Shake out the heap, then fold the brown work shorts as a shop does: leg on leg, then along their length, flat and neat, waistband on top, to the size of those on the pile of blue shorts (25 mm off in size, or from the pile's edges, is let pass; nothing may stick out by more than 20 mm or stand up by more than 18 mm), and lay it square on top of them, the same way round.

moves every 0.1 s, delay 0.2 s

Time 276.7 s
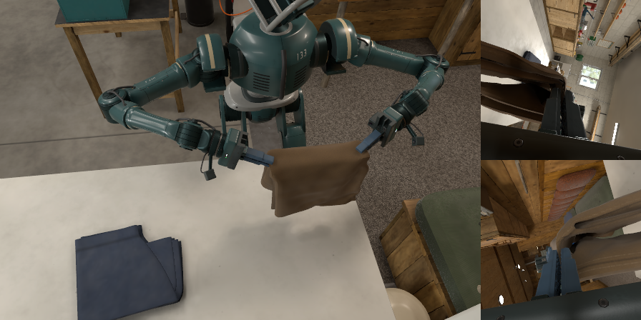C554 R521689384594526479475597505004e410691439 L579688394424519438486402488004e661700488

B500495500
B499492501
B499490501
R499499501 B499488501
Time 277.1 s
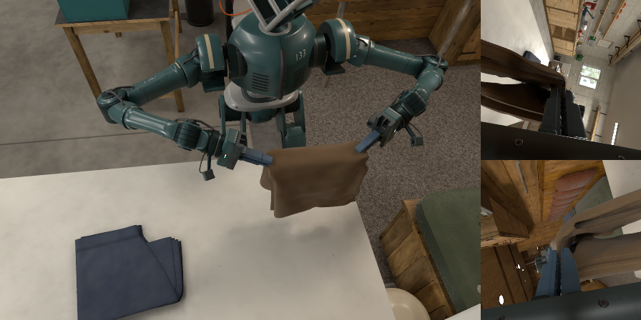C554 R519689384594526479475597505004e409691439 L578688394424519438486402488004e660700488

B499487501
B498485501
B498482502
B498480502
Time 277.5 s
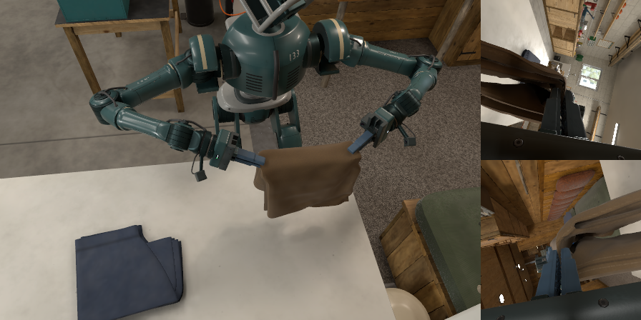C554 R514689384594526479475597505004e404691438 L572688394424519438486402487004e655700488

B498478502
B498477502
B498475502
B498473502
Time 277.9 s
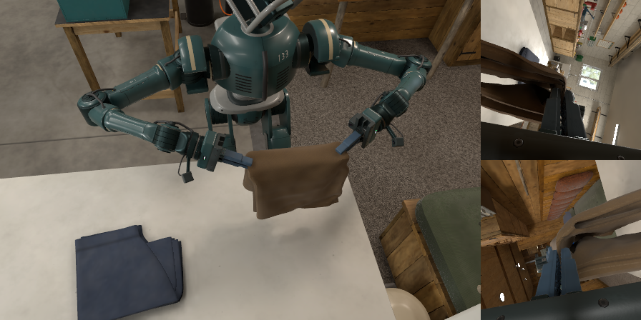C554 R506689383595526480475597505004e396691437 L564688393425519437486402487004e646700488

B497471502
B497470503
B497469503
B497467503
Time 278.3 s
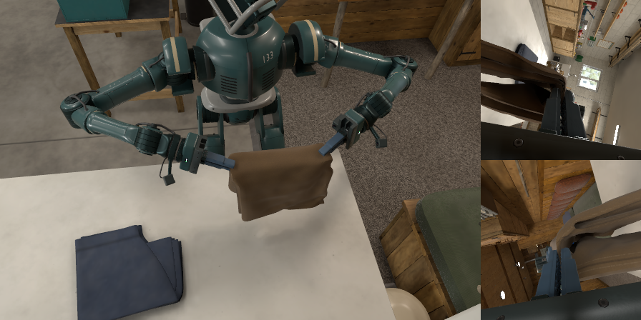C554 R494689381595526481475597505004e384691434 L552688392425519437486402487004e634700487

B497466503
B497465503
B497464503
B497463503
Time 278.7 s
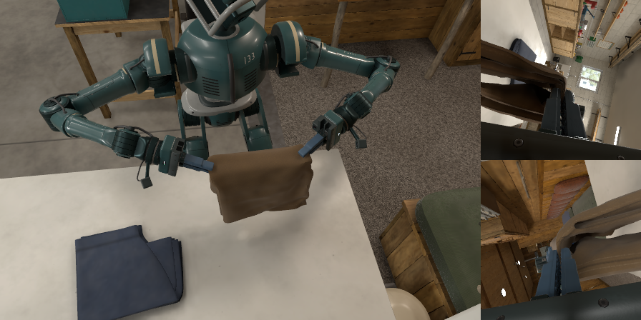C554 R481689379595526481475597505004e370691431 L539688391426519436486402487004e620700487

B497462503
B496461503
B496462503
B497462503
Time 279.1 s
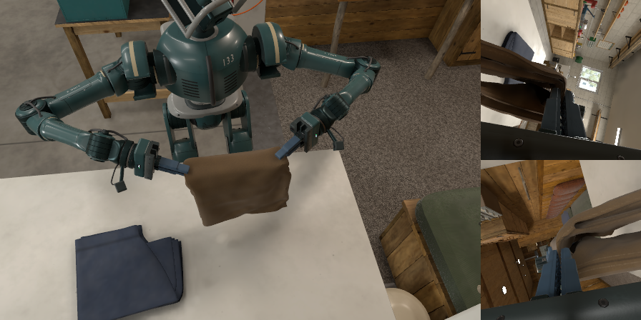C554 R465689377595526482475597504004e354691428 L523688389426519435486402487004e604700486

B497460503
B496460503
B496460504
B497461504
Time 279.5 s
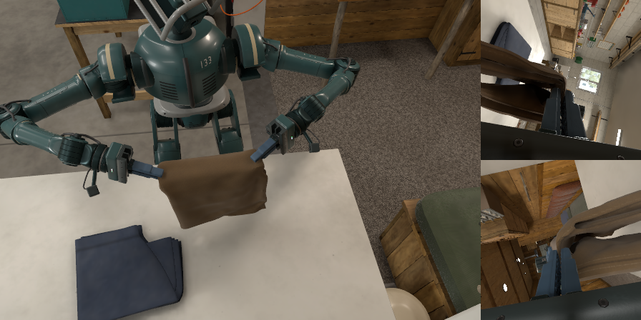C554 R449689375595526483475597504004e338691425 L507689387427519435486402487004e587700485

B497461503
B496461503
B496461503
B497463503
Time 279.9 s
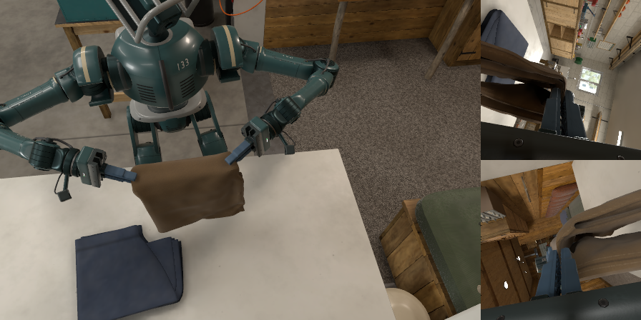C554 R433689372595526484475597504004e321691421 L491689385428519434486402487004e570700483

B497463503
B497464503
B497465503
B497467503
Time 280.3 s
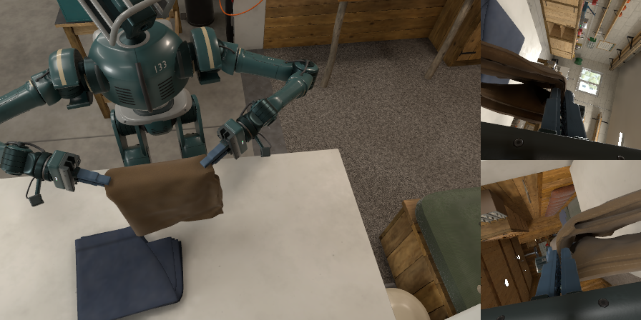C554 R418689369595526485475597504004e305691417 L475689383428519433487402487004e553700482

B497468503
B497469503
B497470503
B498472502
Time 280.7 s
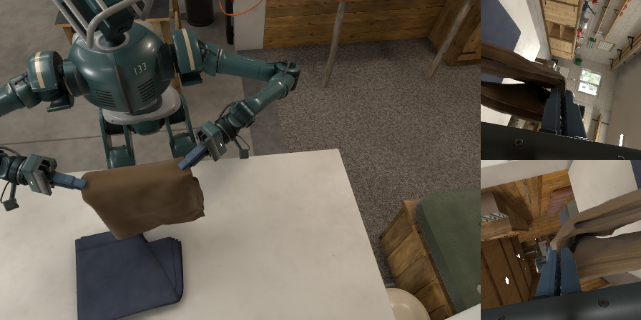C554 R404689367596526486475597503004e291691413 L462688381429519432487402487004e538700481

B498474502
B498475502
B498477502
B498479502
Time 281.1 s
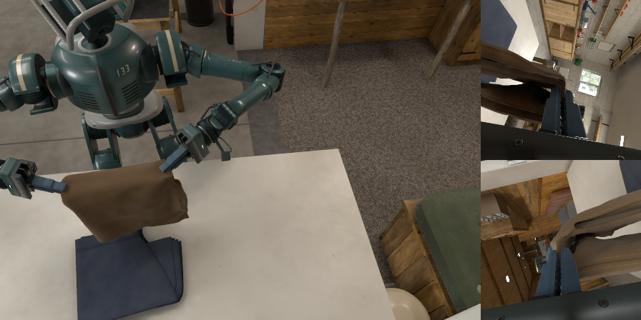C554 R393689364596526487475597503004e279691410 L450688379429519432487402486004e526700479

B498481502
B498483501
B498484501
B499487501
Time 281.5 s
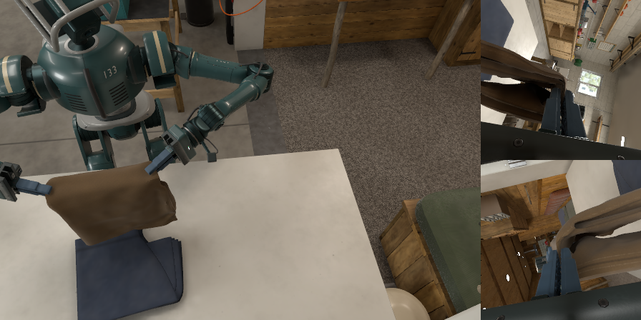C554 R385689363596526487474597503004e270691408 L442688378430519431487402486004e516700478

B499489501
B499491501
B500494501
B500496500
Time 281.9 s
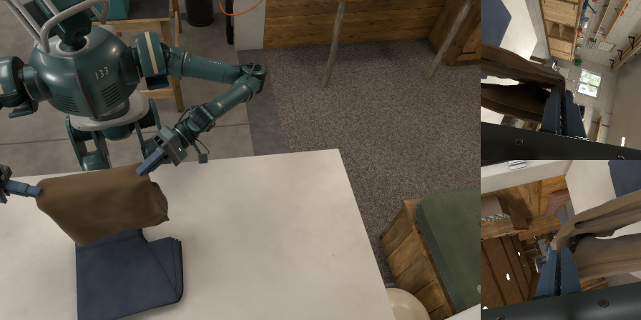C554 R379689362596526488474597503004e264691406 L437689377430519431487402486004e510700478

hold
hold
hold
hold
